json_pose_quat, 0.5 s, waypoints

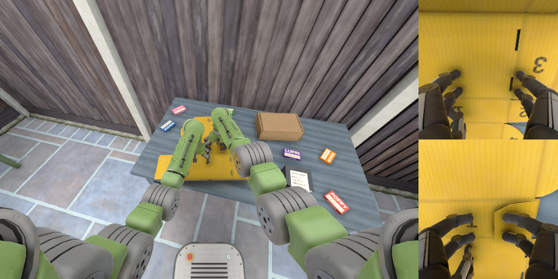R 637 -36 791, 0 8 -100, 0 -100 -8, 45, tips 18 -31 130, 18 30 130, -18 31 130, -18 -31 130. L 557 66 797, 1 -1 -100, 0 100 -1, 98, tips 19 57 147, 18 -57 146, -18 -57 147, -18 59 146. Base. Head 0 52. Camera 104 0 1552, 62 0 -79, 0 -100 0
{"right": {"position": [0.637, -0.036, 0.791], "rotation": [0.039, -0.999, -0.001, -0.001], "gripper": 0.045, "thumb": [0.018, -0.031, 0.130], "index": [0.018, 0.030, 0.130], "middle": [-0.018, 0.031, 0.130], "ring": [-0.018, -0.031, 0.130]}, "left": {"position": [0.557, 0.066, 0.797], "rotation": [0.004, 0.001, 1.000, -0.003], "gripper": 0.098, "thumb": [0.019, 0.057, 0.147], "index": [0.018, -0.057, 0.146], "middle": [-0.018, -0.057, 0.147], "ring": [-0.018, 0.059, 0.146]}, "base": [0.000, 0.000, 0.000], "head": [-0.001, 0.908]}

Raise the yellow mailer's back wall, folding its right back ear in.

{"right": {"position": [0.625, -0.050, 0.811], "rotation": [0.028, -0.999, -0.008, -0.039], "gripper": 0.014, "thumb": [0.018, -0.021, 0.128], "index": [0.018, 0.016, 0.127], "middle": [-0.018, 0.017, 0.127], "ring": [-0.018, -0.016, 0.127]}, "left": {"position": [0.553, 0.067, 0.781], "rotation": [-0.001, 0.003, 1.000, 0.001], "gripper": 0.099, "thumb": [0.019, 0.058, 0.147], "index": [0.018, -0.057, 0.147], "middle": [-0.018, -0.058, 0.147], "ring": [-0.018, 0.057, 0.146]}}
